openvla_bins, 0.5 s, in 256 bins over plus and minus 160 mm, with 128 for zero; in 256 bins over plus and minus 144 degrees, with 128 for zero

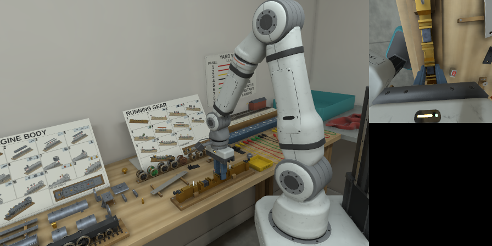R 140 200 921, 9 94 32, -54 -23 81, 24. Base. Camera 1403, -9 -94 -33

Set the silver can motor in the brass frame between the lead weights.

126 109 122 128 128 128 71 128 128 128
